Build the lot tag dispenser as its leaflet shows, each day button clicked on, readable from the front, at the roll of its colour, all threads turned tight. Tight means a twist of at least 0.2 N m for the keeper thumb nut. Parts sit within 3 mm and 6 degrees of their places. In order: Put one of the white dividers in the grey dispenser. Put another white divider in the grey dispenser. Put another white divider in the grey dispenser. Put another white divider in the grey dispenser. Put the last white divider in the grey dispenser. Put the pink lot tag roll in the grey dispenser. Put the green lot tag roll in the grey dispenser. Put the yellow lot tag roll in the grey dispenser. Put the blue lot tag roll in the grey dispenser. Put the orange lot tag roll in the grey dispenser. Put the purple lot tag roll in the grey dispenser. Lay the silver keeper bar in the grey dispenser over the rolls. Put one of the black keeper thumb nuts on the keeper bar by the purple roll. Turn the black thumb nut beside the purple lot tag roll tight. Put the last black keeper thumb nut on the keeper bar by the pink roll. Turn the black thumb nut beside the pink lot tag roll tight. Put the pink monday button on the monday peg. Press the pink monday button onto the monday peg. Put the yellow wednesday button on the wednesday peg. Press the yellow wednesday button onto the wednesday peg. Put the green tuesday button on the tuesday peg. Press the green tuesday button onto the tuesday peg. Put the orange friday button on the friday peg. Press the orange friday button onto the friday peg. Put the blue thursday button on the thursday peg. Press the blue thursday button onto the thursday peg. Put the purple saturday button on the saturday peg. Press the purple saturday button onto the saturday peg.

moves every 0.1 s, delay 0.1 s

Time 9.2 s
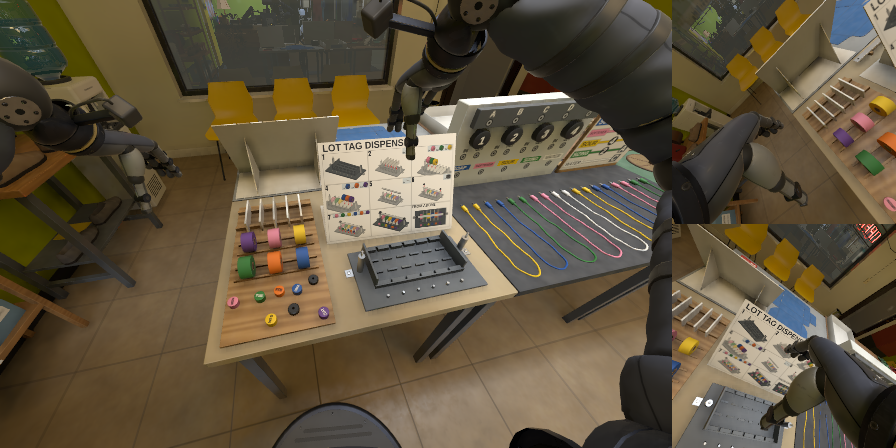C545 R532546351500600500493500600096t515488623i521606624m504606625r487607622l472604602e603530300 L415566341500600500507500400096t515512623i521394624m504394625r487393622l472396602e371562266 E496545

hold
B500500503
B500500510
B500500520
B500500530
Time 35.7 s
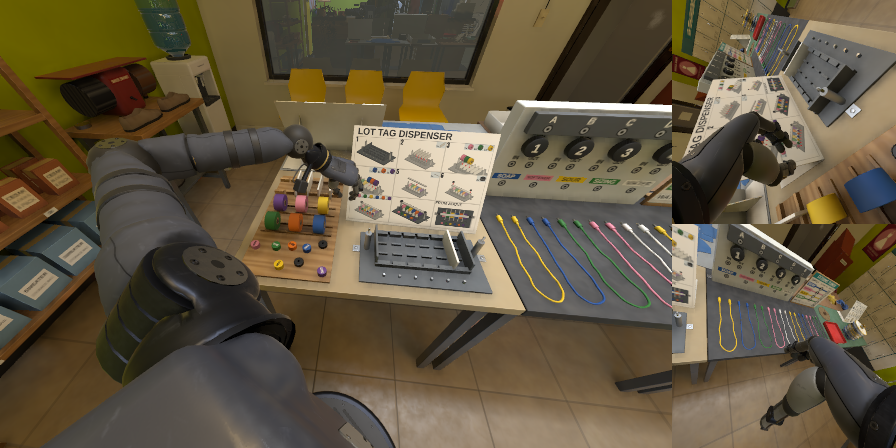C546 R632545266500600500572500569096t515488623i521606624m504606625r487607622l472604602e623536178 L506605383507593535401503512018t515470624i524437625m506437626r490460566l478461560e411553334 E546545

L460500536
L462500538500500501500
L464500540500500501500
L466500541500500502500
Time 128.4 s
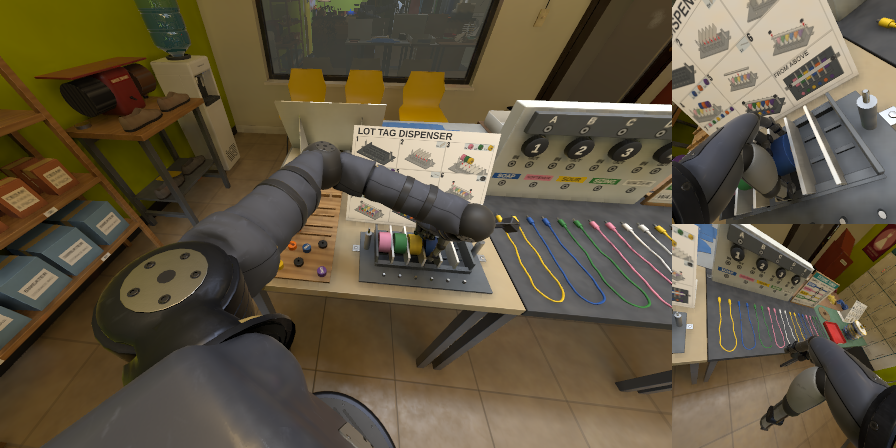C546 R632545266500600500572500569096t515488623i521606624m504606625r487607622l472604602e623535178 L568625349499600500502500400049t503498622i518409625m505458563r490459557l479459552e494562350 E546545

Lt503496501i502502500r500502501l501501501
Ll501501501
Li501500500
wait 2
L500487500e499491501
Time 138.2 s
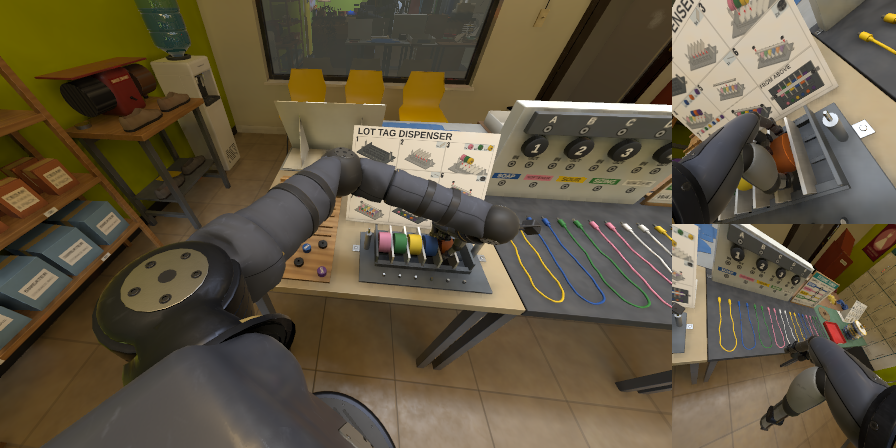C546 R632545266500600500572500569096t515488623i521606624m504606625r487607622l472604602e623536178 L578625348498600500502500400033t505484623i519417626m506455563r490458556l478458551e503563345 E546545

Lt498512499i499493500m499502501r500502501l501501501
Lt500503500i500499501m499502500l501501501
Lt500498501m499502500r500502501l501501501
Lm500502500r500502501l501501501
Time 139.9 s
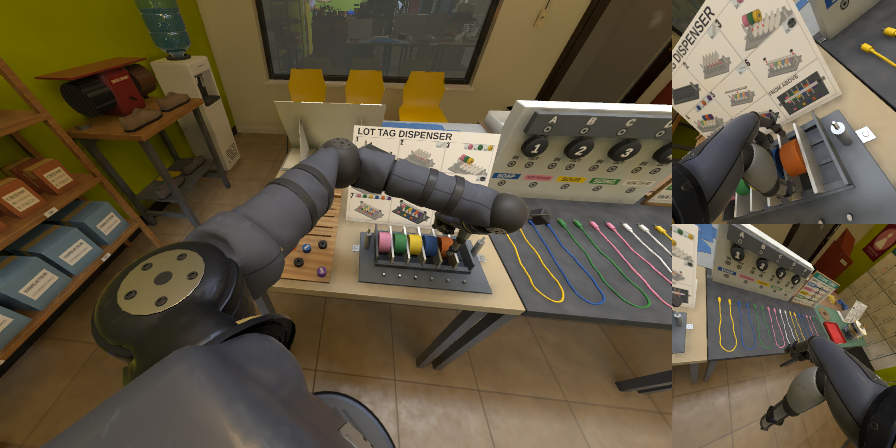C546 R632545266500600500572500569096t515488623i521606624m504606625r487607622l472604602e623536178 L577615349498600500502500400045t504495624i519410626m505460563r490462559l479462554e502557347 E546545

L459478516e458484515
L452490519499501500500
L450497520
L450499520500501500500
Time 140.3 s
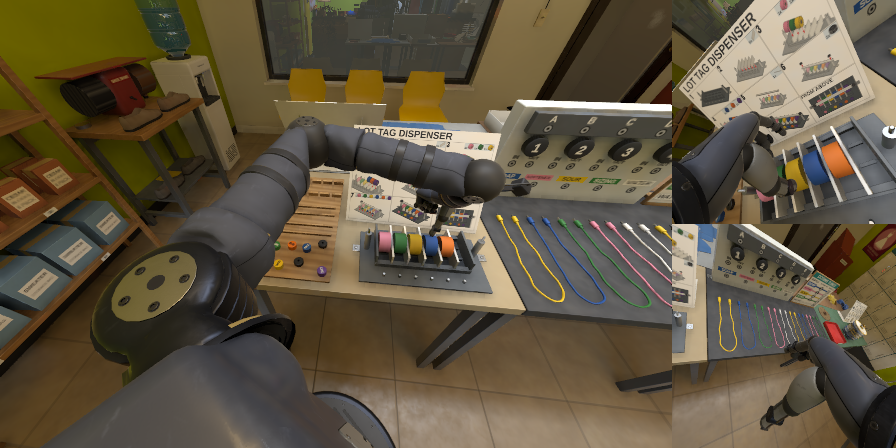C546 R632545266500600500572500569096t515488623i521606624m504606625r487607622l472604602e623535178 L561604355499600500502500400045t506494624i521410626m505460564r490462559l479462554e485551353 E546545

L450500519
L450500519e446498500
Re500498498 L450500519500501500500e445498496
L450500520e445500492
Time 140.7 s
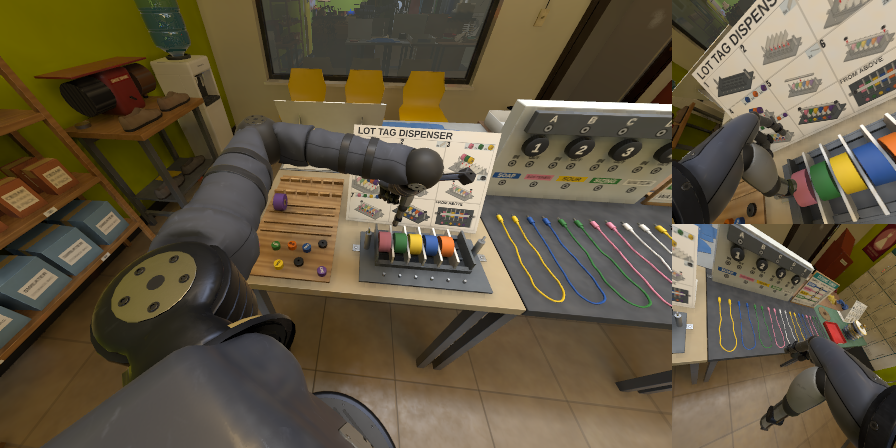C546 R632544266500600500572500569096t515488623i521606624m504606625r487607622l472604602e623535178 L540604363499600500501500400045t506494624i521410626m505460564r490462559l479462554e461551355 E546545

L450500520
L450501519
L451499519500501500500
L450500520
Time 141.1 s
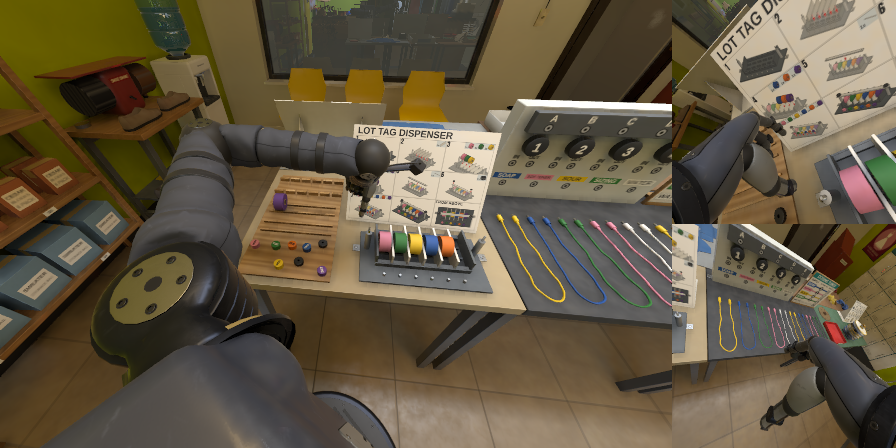C546 R632544266500600500572500569096t515488623i521606624m504606625r487607622l472604602e623535178 L519604372499600500500500400045t506494624i521409626m505460564r490462559l479462554e438552350 E546545

L450500520500501500500
L450500520
L450500519
L450500519500501500500
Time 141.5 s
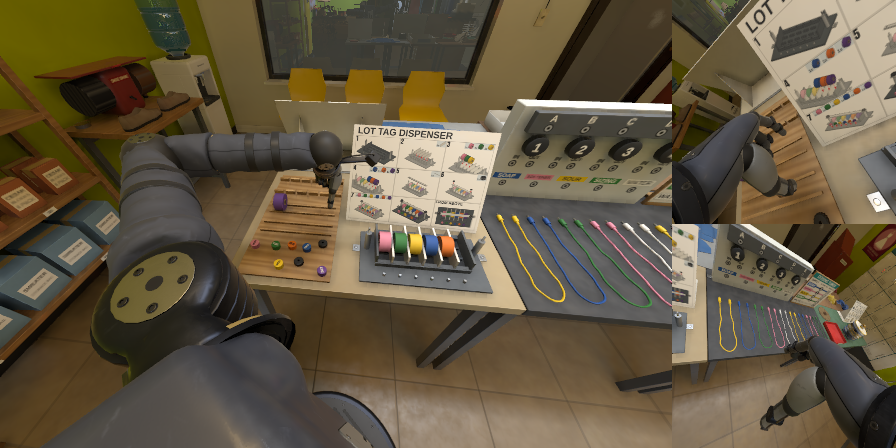C546 R632544266500600500572500569096t515488623i521606624m504606625r487607622l472604602e623535178 L497604380499600500498500400045t506494624i521410626m505460564r490462559l479462554e417554339 E546545

L450500520
L450500520
L450500519
L450501519500501499500
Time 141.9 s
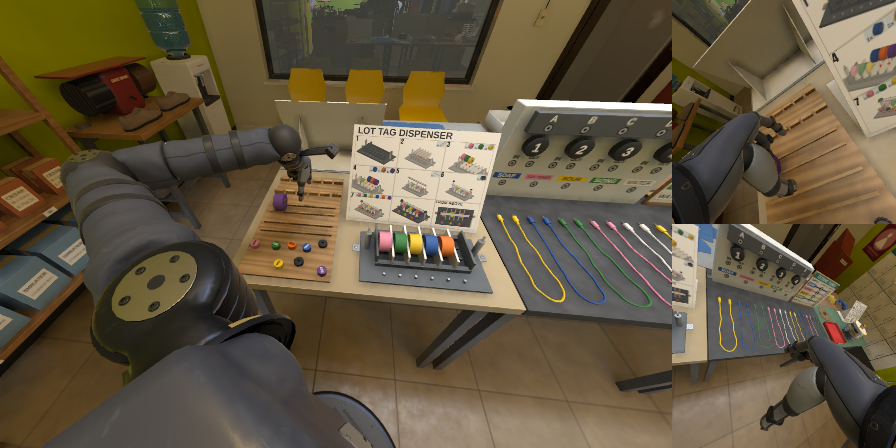C546 R632544266500600500572500569096t515488623i521606624m504606625r487607622l472604602e623535178 L476604389499600500497500400045t506494624i521410626m505460564r490462559l479462554e403555326 E546545

Re501500500 L453506518e483504476
L463520515
L475534510501500500500
L487539505
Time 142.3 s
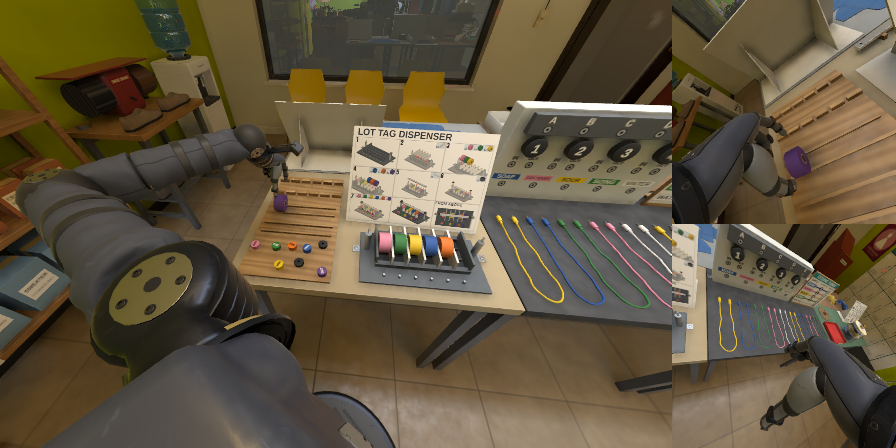C546 R632545266500600500572500569096t515488623i521606624m504606625r487607622l472604602e624536179 L457609397501600500496500400045t506494624i521409626m505460564r490462559l479462554e396557317 E546545

L496534501
L501526500
L500518500
L500509500
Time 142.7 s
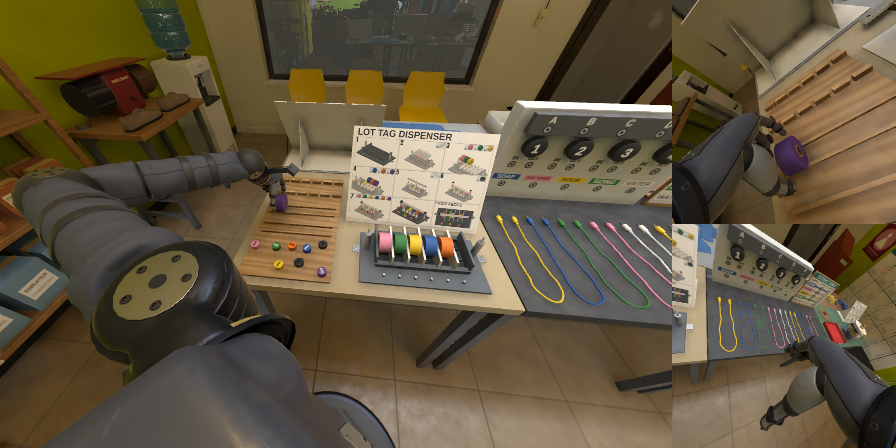C546 R632545266500600500572500569096t515488623i521606624m504606625r487607622l472604602e623536178 L453623398500600500496500400045t506494624i521409626m505460564r490462559l479462554e396556317 E546545

hold
hold
Lm501499500
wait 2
Lt503485500i500512500m500500501
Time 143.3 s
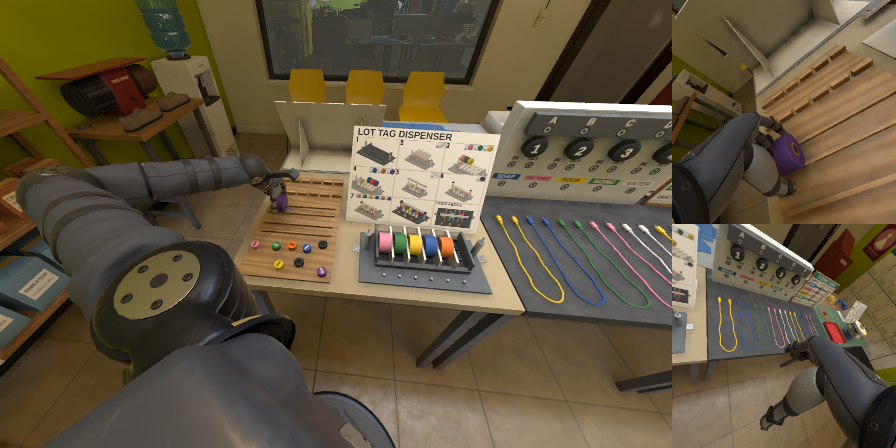C546 R632545266500600500572500569096t515488623i521606624m504606625r487607622l472604602e623536178 L453626398500600500496500400045t506494624i521409626m506459564r490462559l479462554e397556318 E546545

Lt503484500
Li501512500m499501500
Lt502489499i500512499
Lt503485499i501512499m499501499
